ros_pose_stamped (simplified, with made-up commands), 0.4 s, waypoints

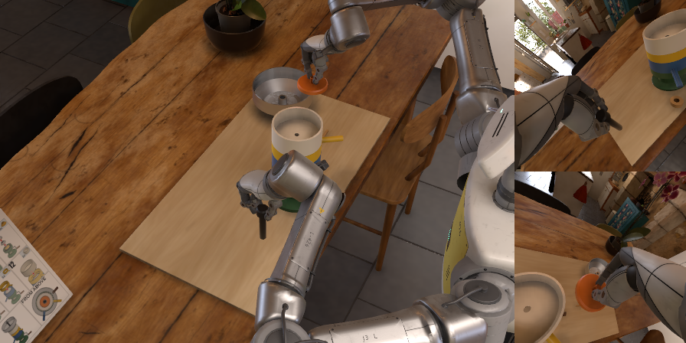R 522 -402 350, 0 0 -100, 72 -69 0, 1, tips 17 38 134, 17 63 135, 7 48 68, -11 46 60. L 550 31 304, 0 0 -100, -87 50 1, 19, tips 15 -30 134, 27 -66 135, 7 -66 135, -11 -47 60. Base. Camera 314 924 1396, 18 -67 -72, -97 -25 -1
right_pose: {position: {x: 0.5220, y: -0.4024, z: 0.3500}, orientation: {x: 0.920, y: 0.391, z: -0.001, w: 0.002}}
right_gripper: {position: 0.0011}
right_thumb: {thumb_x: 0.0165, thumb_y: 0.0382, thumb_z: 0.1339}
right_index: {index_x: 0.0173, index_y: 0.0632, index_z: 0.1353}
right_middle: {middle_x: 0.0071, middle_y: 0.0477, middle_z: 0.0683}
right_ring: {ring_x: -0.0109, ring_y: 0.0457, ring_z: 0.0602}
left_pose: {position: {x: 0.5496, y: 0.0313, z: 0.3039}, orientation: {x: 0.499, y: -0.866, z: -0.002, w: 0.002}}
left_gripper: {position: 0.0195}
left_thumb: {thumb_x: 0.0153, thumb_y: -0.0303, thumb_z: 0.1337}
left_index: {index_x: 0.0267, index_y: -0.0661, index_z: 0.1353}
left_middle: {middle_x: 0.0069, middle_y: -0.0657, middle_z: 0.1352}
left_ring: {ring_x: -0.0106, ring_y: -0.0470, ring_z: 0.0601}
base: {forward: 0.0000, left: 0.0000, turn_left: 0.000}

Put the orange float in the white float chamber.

right_pose: {position: {x: 0.5349, y: -0.3062, z: 0.3389}, orientation: {x: 0.919, y: 0.395, z: -0.002, w: -0.002}}
right_gripper: {position: 0.0003}
right_thumb: {thumb_x: 0.0173, thumb_y: 0.0493, thumb_z: 0.1305}
right_index: {index_x: 0.0190, index_y: 0.0521, index_z: 0.1316}
right_middle: {middle_x: 0.0070, middle_y: 0.0477, middle_z: 0.0681}
right_ring: {ring_x: -0.0108, ring_y: 0.0449, ring_z: 0.0611}
left_pose: {position: {x: 0.5498, y: 0.0318, z: 0.3039}, orientation: {x: 0.503, y: -0.864, z: -0.002, w: 0.001}}
left_gripper: {position: 0.0046}
left_thumb: {thumb_x: 0.0112, thumb_y: -0.0511, thumb_z: 0.1268}
left_index: {index_x: 0.0249, index_y: -0.0570, index_z: 0.1323}
left_middle: {middle_x: 0.0061, middle_y: -0.0561, middle_z: 0.1314}
left_ring: {ring_x: -0.0106, ring_y: -0.0464, ring_z: 0.0602}
base: {forward: -0.0007, left: 0.0004, turn_left: 0.000}
